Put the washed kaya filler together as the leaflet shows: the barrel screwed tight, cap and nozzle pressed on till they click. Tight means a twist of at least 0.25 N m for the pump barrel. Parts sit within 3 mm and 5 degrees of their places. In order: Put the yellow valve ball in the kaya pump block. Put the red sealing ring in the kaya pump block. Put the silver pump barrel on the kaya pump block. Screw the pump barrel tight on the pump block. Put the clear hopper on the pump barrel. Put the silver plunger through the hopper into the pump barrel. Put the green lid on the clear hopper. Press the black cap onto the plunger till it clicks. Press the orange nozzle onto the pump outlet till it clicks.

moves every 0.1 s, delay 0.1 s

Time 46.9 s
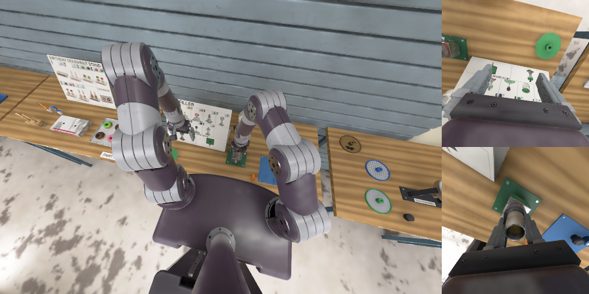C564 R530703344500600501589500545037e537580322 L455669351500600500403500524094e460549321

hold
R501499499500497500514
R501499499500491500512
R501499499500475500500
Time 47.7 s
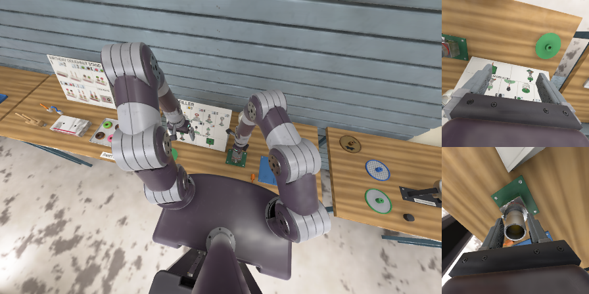C564 R530703344500600500547500588049e537580322 L455669351500600500403500523094e460549321

R501499499500450500500
R501499499500451500500
R501499499500451500500
R500499499500450500500
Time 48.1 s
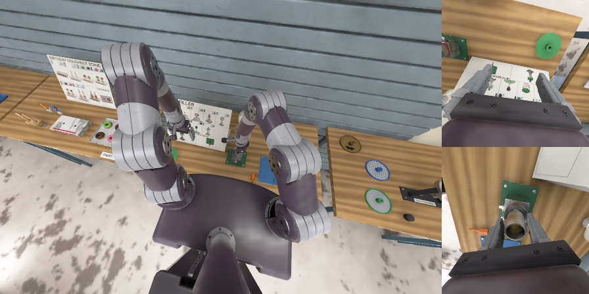C564 R530703344500600500476500597049e537580322 L455669351500600500403500523094e460549321

R500499499500450500500
R501499499500451500500
R501499499500450500500
R501499499500450500500
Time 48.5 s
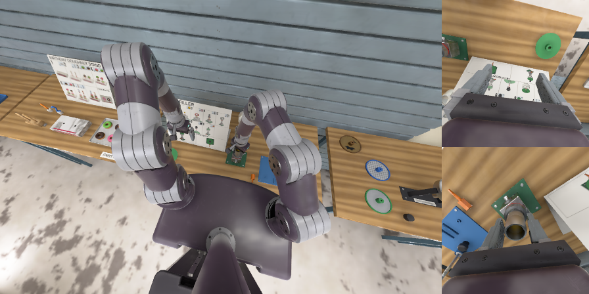C564 R530703344500600500417500556049e537580322 L455669351500600500403500523094e460549321

R500500499500454500500
R501500499500471500500
R501499499500489500500
hold
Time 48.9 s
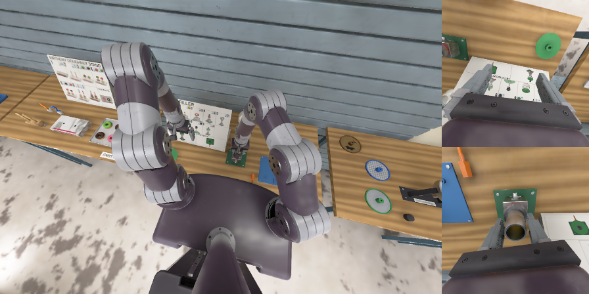C564 R530703344500600501400500506049e537580322 L455669351500600500403500523094e460549321

hold
R500499499500502500479
R500499499500507500500
R501499499500522500500
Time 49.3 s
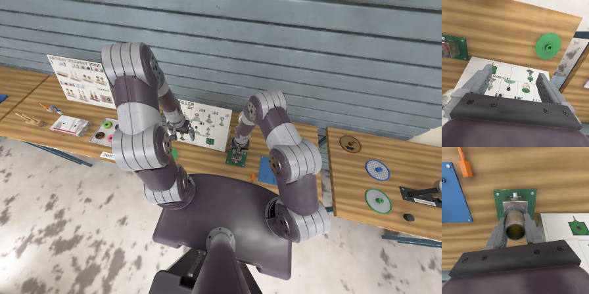C564 R530703344500600500400500508037e537580322 L455669351500600500403500523094e460549321

R501499499500539500500
R501500499500547500500
R501500499500548500500
R501500499500548500500
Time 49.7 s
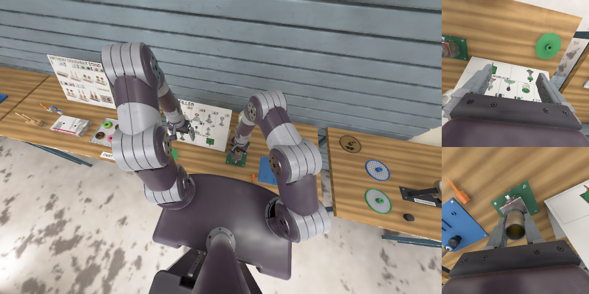C564 R530703344500600500420500559037e537580322 L455669351500600500403500523094e460549321

R501499499500547500500
R501499499500538500500
R501499499500529500500
R501499499500524500500
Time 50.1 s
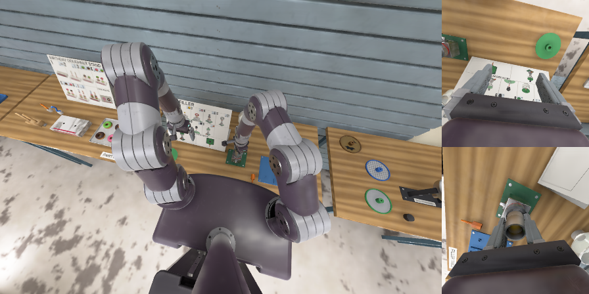C564 R530703344500600500468500595037e537580322 L455669351500600500403500523094e460549321

R501500499500523500500
R501500499500523500500
R501500499500524500500
R501500499500524500500
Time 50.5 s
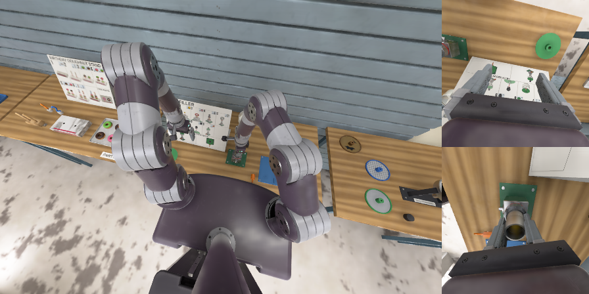C564 R530703344500600500501500600037e537580322 L455669351500600500403500523094e460549321

R501500499500523500500
R501499499500499500500
hold
R500499499
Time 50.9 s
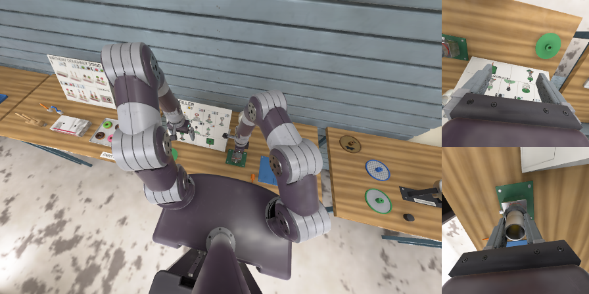C564 R530703344500600500515500599037e537580322 L455669351500600500403500523094e460549321

hold
hold
R500499499500499500515 L501499499500500500460
R500497499500499500513 L501499499500500500460
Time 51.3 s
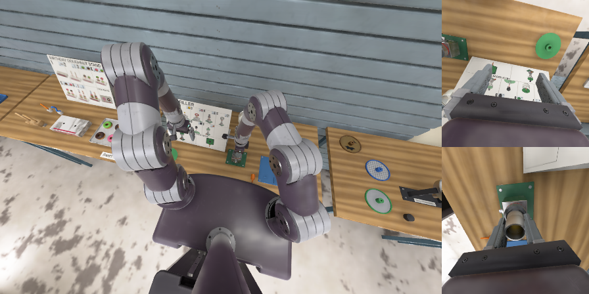C564 R530703344500600500514500599037e537580322 L455669351500600500403500523094e460549321

R500489499 L500499499500500500460
R501480499 L502498499500500500476
R505469498 L509494499501501500500
R511463497 L519490500502502500500
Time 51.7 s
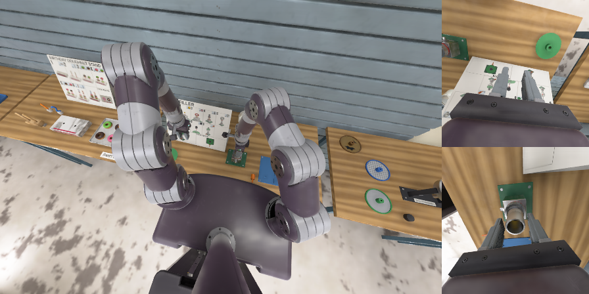C564 R530697344500600500513500599050e538576320 L455669351500600500403500524030e460549320

R526470494500501500500 L534494503504505499500
R541481492500502500500 L546501505506507498500
R550489492 L551507506505507498500
R552493492499502500500 L552510506505506498500
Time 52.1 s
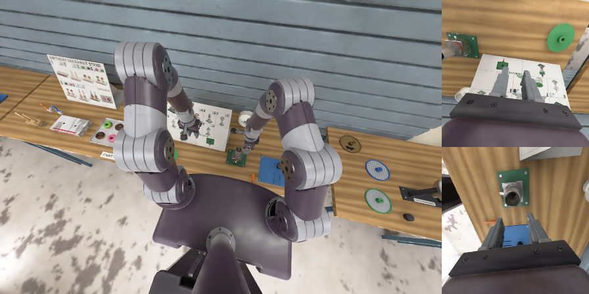C564 R543686343500600501514499599050e546565316 L470668354501600506405499531030e467547319

R552495491 L552511507505506498500
R552495490 L551511506505506497500
R551495490500501499500 L550510508504506497500
R551495490500502499500 L550511511504506497500
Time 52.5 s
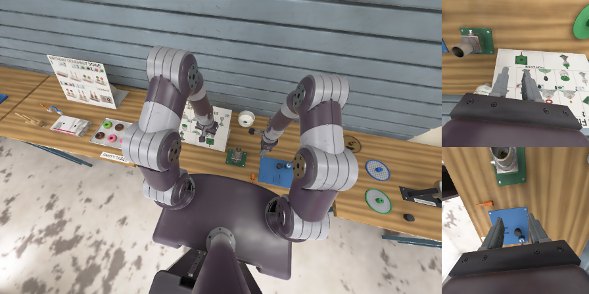C564 R564684339499600500516500599050e561562314 L492673357504599512408499539030e479552321

R552495491 L550511515505506497500
R552495492500501499500 L548511518505506497500
R552496491500502499500 L547511522505506497500
R551496491 L546512524505506496500
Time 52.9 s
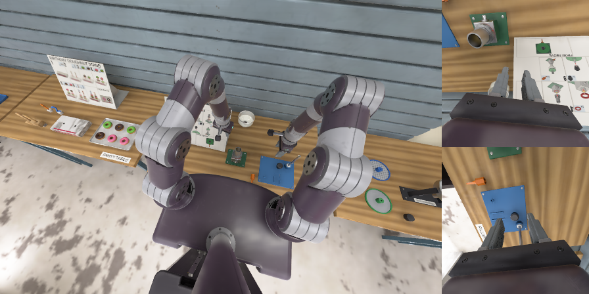C564 R586682336499600501518499598050e576560311 L512678364508598518411499546030e491558324

R551495491499501499500 L544512527505506496500
R549495491499501499500 L542511530504506496500
R542496492 L539511533504506496500
R531497494500501499500 L538511535505506496500
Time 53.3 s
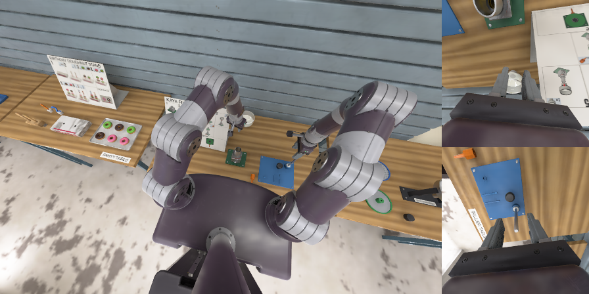C564 R606680333499600500520500598050e588561306 L530683376514597522416500554030e500568329

R517498496 L536510536505506497500
L535511536505506496500
L535514536505506495500
L533517534505506495500
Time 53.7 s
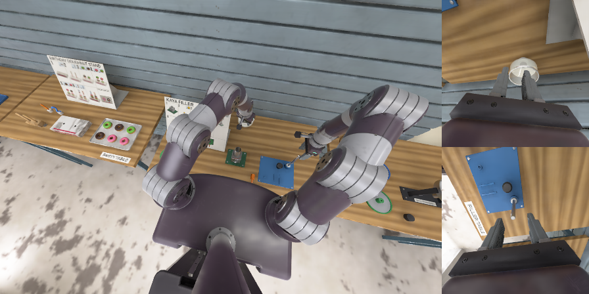C564 R613680332499600500521500598050e593561303 L545688391520595526421500561030e506582334

L526520527505506496500
L519521519504505497500
L510519511503503498500
L503515505502502498500
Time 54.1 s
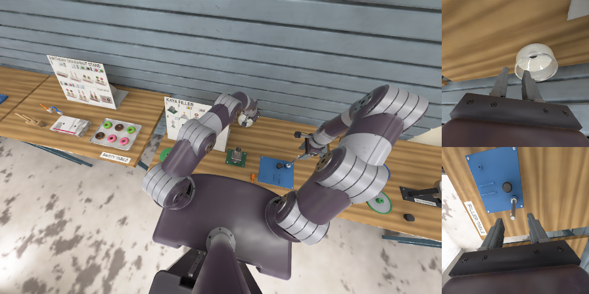C564 R613680331500600500521500598050e593561303 L556697401525592529425500567030e509600338

L500510502502501498500
L499505501
hold
hold
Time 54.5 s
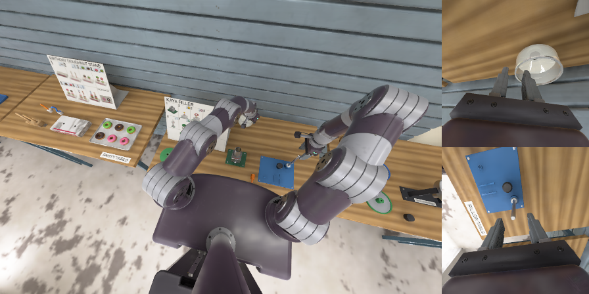C564 R613680331500600500521500598050e593561303 L556701403527591530426500567030e509606339

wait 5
R497499500 L497499499
hold
hold
hold
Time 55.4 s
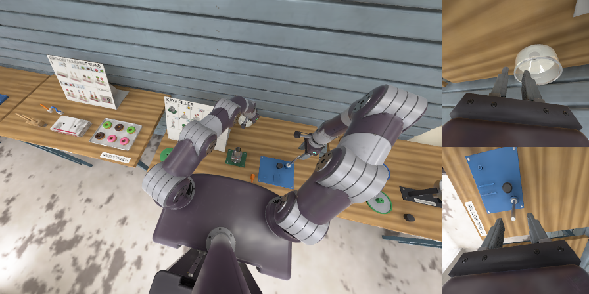C564 R612680332500600500521500598050e593561304 L556701403527591530426500567030e509606339

L498502500500505500500
L497506500500509500500
L497509501500512500500
L498511502500512499500
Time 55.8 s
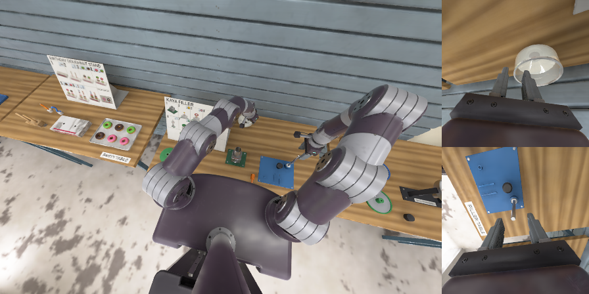C564 R612680332500600500521500598050e593561304 L556702403529592528431500572030e508608340

L501515503
L504518504501503500500
L504515503
L502508501
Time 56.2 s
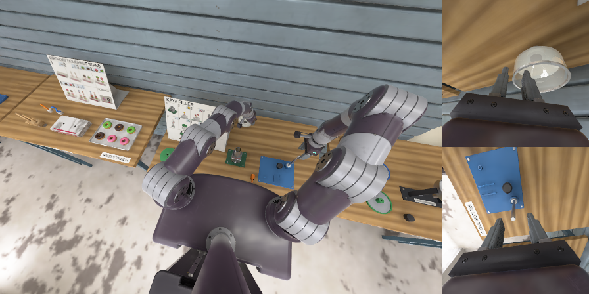C564 R612680332500600500521500598050e593561303 L557710404532592524440499580030e507622340

R499498499 L501502500500499499500
L499500499
hold
hold
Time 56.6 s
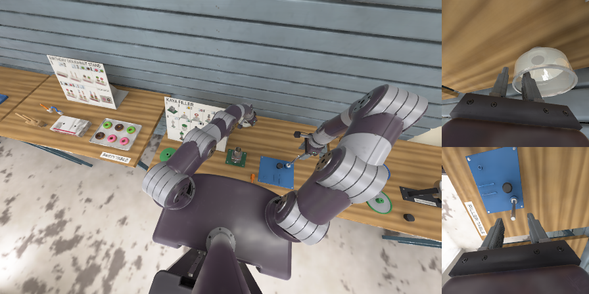C564 R612680332500600500521500598050e593561303 L557712405532592525439500579030e507624340

L499498499501501500470
hold
L499499499500500500500
L499498498
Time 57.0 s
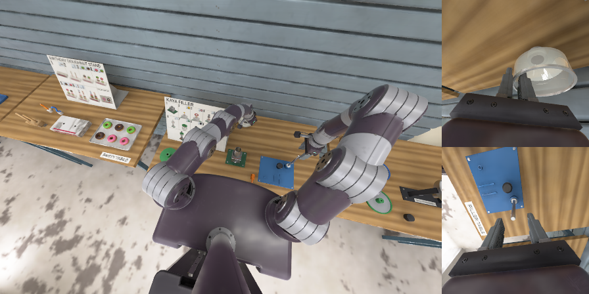C564 R612680332500600500521500598050e593561303 L557712405532591525440499580007e507623340

L498488497
L497477494
L494468481
L489465465
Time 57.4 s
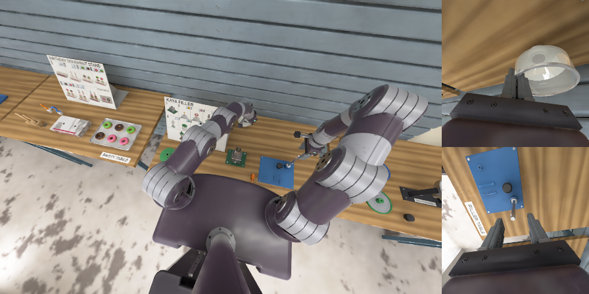C564 R612680331500600500521500598050e593561303 L557706403532591525439500579007e507610339

L486465456
L484469453499500501500
L484472452
L484473452
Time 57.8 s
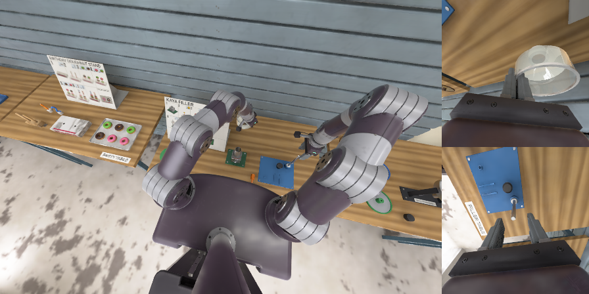C564 R612680332500600500521500598050e593561304 L553694388533591526439499579007e507590334

L485474452
L485474451
L485474451499500501500
L485474453
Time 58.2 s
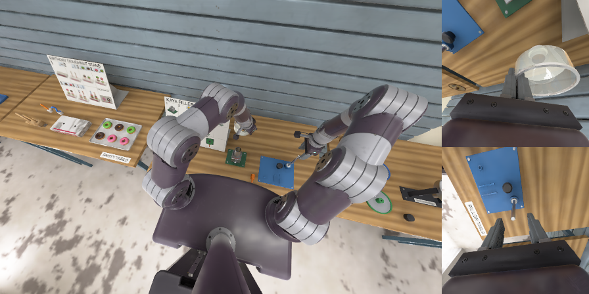C564 R612680332500600500521500598050e593561304 L547683368532591526439499579007e502574320

L487478459
L489482466
L492487475
L495490483
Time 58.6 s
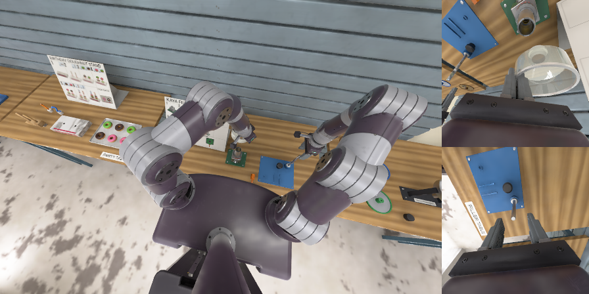C564 R613680332500600500521500598050e593561304 L542673352532591525439499579007e497563308

L496494489
L497496494
L498498497
hold
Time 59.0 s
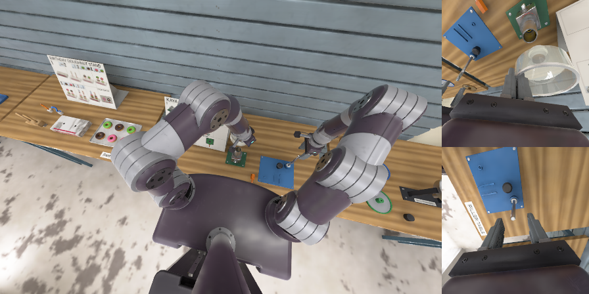C564 R612680332500600500521500598050e593561304 L541670347532592525439500579007e495560305

hold
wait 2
L497499488
L495499477
L495501475
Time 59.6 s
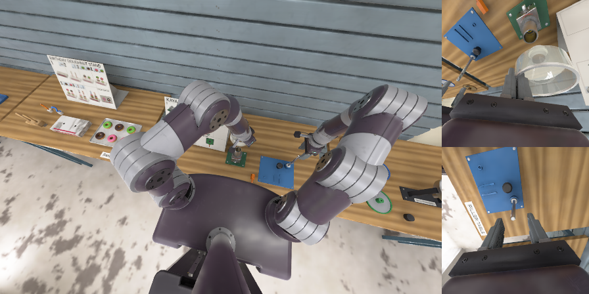C564 R612680332500600500521500598050e593561304 L541670343532592525439500579007e494559301

L496503479
L497508487
L498512494
L498514498
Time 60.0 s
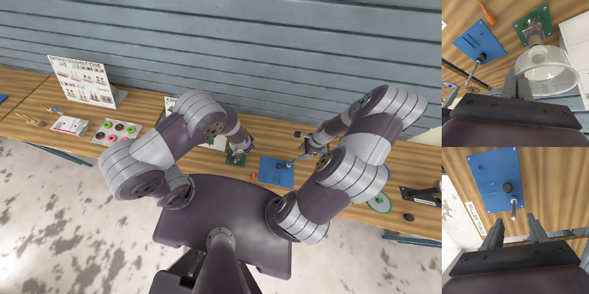C564 R613679332500600500521500598050e593561304 L540672337532592525439500579007e493560299

L498513499
L498511499
L498508499
L498504499
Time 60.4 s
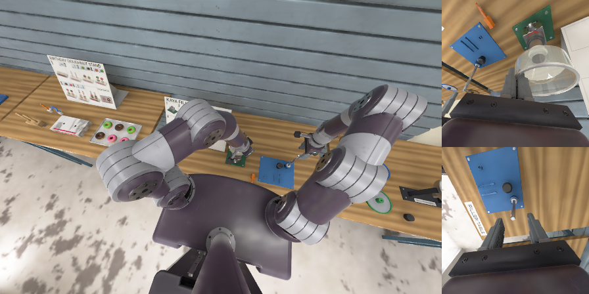C564 R612680332500600500521500598050e593561304 L540679336532592524439500579007e493567298

hold
hold
R499507497500501500490
R500517494
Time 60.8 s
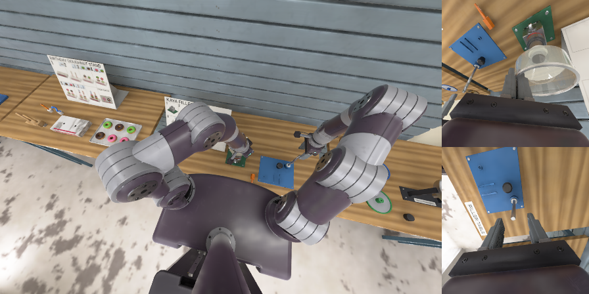C564 R613680332500600500521500598050e593561304 L540679336532591525439500579007e493568298

R500527495
R499533497 L499500500
R498536498
R498534499
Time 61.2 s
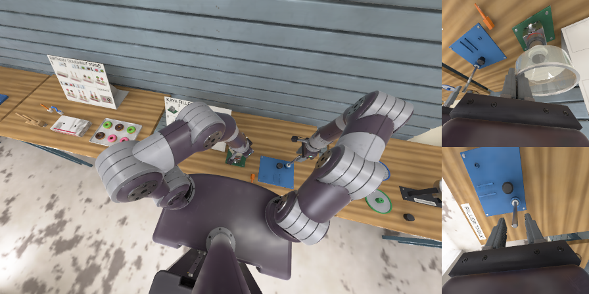C564 R613692331499600500522500598040e597573309 L540679336532592525439500579007e493568298

R498524499
R499513499
hold
hold
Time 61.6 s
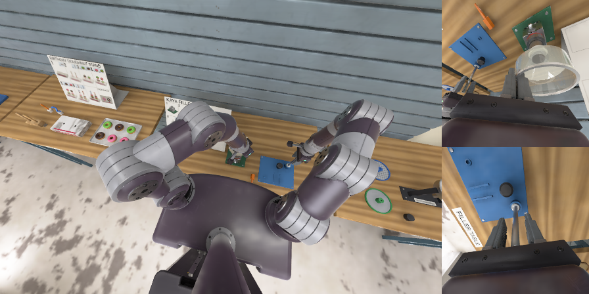C564 R613702330499600500522500598040e599579311 L540679336532592525439500579007e493568298

hold
R499499500500500499460 L499499500500500500540
L499499500500500500540
L499498500500500500526
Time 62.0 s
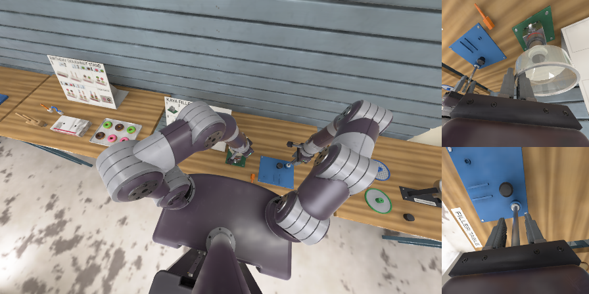C564 R613702331500600500521500598032e599579311 L540679336532592525439500579027e493568298

R499497499 L498496499
R499488499 L498489498
R498477499 L498480499
R497464500 L495466500499500501500
